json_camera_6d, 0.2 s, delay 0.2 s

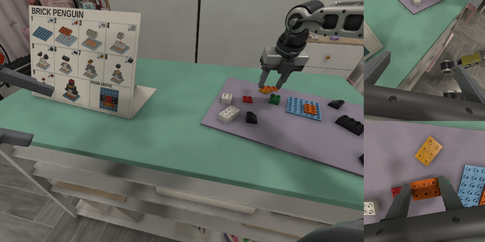R 297 -123 571, 3 59 81, 99 8 -10, 47. L -241 -17 278, 75 30 59, 25 70 -67, 110. Base. Camera 354, 0 -75 -67
{"right": {"position": [0.297, -0.123, 0.571], "rotation": [0.121, -0.806, 0.579, 0.992, 0.080, -0.096], "gripper": 0.047}, "left": {"position": [-0.241, -0.017, 0.278], "rotation": [0.611, -0.653, -0.447, 0.251, 0.696, -0.673], "gripper": 0.110}, "base": [0.000, 0.000, 0.000]}

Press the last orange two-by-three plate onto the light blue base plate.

{"right": {"position": [0.319, -0.114, 0.560], "rotation": [-0.165, -0.811, 0.561, 0.983, -0.087, 0.163], "gripper": 0.037}, "left": {"position": [-0.241, -0.017, 0.278], "rotation": [0.612, -0.653, -0.447, 0.251, 0.696, -0.673], "gripper": 0.110}, "base": [0.000, 0.000, 0.000]}
